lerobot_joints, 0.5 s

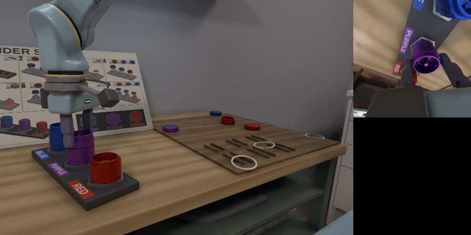R joints -40 48 -1 83 -14 57 -24, 518 383 71, 0 1 -100, 74 -68 -1, 51. Torso joints 505. Base. Camera 73 430 206, 83 -51 -21, -52 -85 2
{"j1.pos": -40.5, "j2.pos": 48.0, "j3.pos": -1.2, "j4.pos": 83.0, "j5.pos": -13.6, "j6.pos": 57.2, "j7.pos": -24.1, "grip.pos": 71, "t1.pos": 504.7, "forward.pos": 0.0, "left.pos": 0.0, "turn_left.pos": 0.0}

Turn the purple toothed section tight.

{"j1.pos": -42.1, "j2.pos": 48.5, "j3.pos": -3.9, "j4.pos": 82.0, "j5.pos": -11.1, "j6.pos": 57.8, "j7.pos": -15.8, "grip.pos": 58, "t1.pos": 504.6, "forward.pos": 0.0, "left.pos": 0.0, "turn_left.pos": 0.0}
